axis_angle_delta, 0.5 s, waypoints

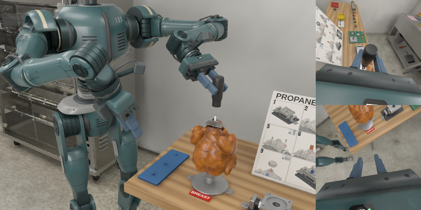R 608 -180 1130, -2 47 -88, 100 4 0, 34. L 607 110 1176, 87 3 -49, 3 -100 -1, 31. Base. Camera 1189 -523 1468, -75 54 -38, 58 81 1

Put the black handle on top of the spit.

right position: 0.0 0.0 0.0; rotation: -0.57 0.77 -0.29 0.1
left position: -0.1 0.2 -2.7; rotation: -0.97 -0.26 -0.01 1.3; gripper: 0.1
base: 0.0 0.0 0.0
